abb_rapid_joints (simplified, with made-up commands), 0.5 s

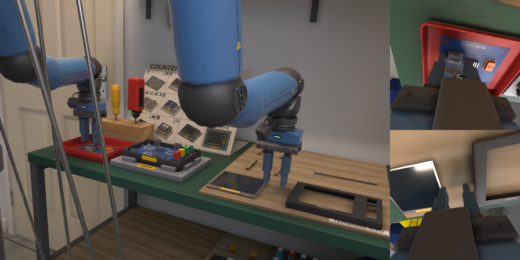R joints 6 7 88 0 -95 -6, 477 -258 49, 0 0 -100, 0 -100 0, 30. L joints 17 16 74 0 -90 -16, 511 350 35, 0 0 -100, 2 -100 0, 36. Torso joints 823. Base. Camera -306 -431 357, 87 43 -25, 46 -89 4
T_ROB_R: MoveAbsJ [6.0,6.7,88.3,-0.2,-94.7,-6.0], v10, fine, tool0;
T_ROB_R: g_MoveTo 30.0;
T_ROB_L: MoveAbsJ [17.4,15.6,73.9,0.1,-89.5,-16.5], v10, fine, tool0;
T_ROB_L: g_MoveTo 36.2;
Set_torso [823.2];
Set_base [0.0,0.0,0.0];

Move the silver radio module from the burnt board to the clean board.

T_ROB_R: MoveAbsJ [6.1,6.7,88.3,-0.1,-94.8,-6.0], v10, fine, tool0;
T_ROB_L: MoveAbsJ [17.4,16.0,71.1,0.1,-87.0,-16.5], v30, fine, tool0;
Set_base [-0.1,0.0,0.0];
